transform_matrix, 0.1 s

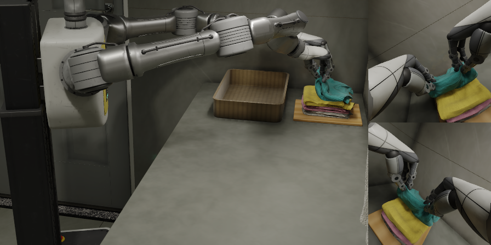R 859 67 149, 33 15 -93, 94 -2 33, 0, tips 17 44 134, 25 59 137, 6 61 135, -11 52 131. L 895 159 149, 25 -27 -93, -88 34 -33, 1, tips 17 -41 135, 26 -56 136, 7 -60 135, -12 -52 132. Base. Camera 128 -1642 726, 14 91 -38, 99 -15 0
right matrix: -0.031 0.944 0.330 0.859 0.989 -0.020 0.150 0.067 0.148 0.330 -0.932 0.149; gripper: 0.000; thumb: 0.017 0.044 0.134; index: 0.025 0.059 0.137; middle: 0.006 0.061 0.135; ring: -0.011 0.052 0.131
left matrix: -0.401 -0.883 0.245 0.895 -0.903 0.336 -0.268 0.159 0.155 -0.329 -0.932 0.149; gripper: 0.001; thumb: 0.017 -0.041 0.135; index: 0.026 -0.056 0.136; middle: 0.007 -0.060 0.135; ring: -0.012 -0.052 0.132
base: 0.000 0.000 0.000

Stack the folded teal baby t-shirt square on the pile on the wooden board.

right matrix: -0.028 0.949 0.313 0.855 0.988 -0.020 0.151 0.069 0.150 0.314 -0.938 0.141; thumb: 0.021 0.077 0.118; index: 0.020 0.036 0.127; middle: 0.006 0.053 0.131
left matrix: -0.400 -0.886 0.234 0.891 -0.904 0.340 -0.258 0.161 0.150 -0.314 -0.937 0.142; gripper: 0.000; thumb: 0.021 -0.075 0.119; index: 0.020 -0.035 0.127; middle: 0.006 -0.052 0.131; ring: -0.012 -0.052 0.131
